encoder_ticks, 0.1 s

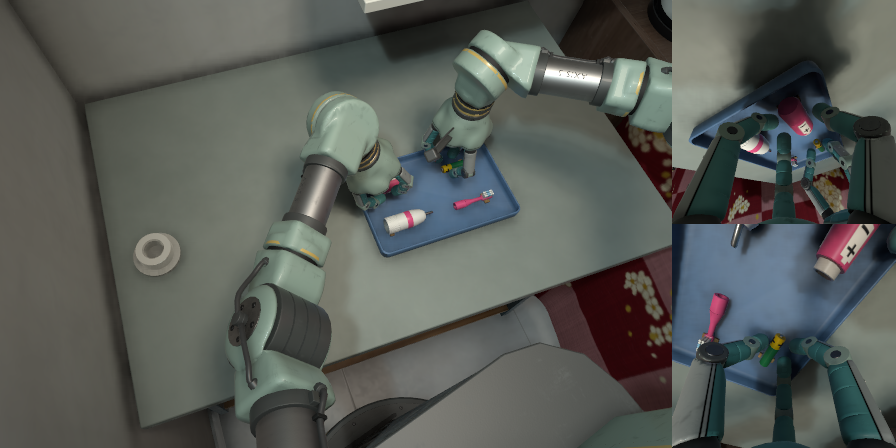R joints 67 50 -81 89 -135 98 -158, 518 -332 849, 0 -1 -100, 98 -22 0, 24, tips 0 -28 146, 14 8 147, -14 8 147. L joints 60 -15 -57 48 89 -98 -112, 522 -197 857, -9 -37 -92, 97 -23 0, 35, tips 0 45 147, 14 -8 147, -14 -8 147. Torso joints 409. Camera 228 127 1616, 34 -26 -91, -54 -84 4
2812,2614,1131,3056,512,3161,248,24,0,-28,146,14,8,147,-14,8,147,2726,1878,1401,2596,3057,928,772,35,0,45,147,14,-8,147,-14,-8,147,409

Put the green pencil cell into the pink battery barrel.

2800,2609,1130,3047,510,3145,252,23,0,-28,146,13,8,147,-13,8,147,2717,1871,1398,2572,3039,954,747,35,0,45,146,13,-8,147,-13,-8,147,408
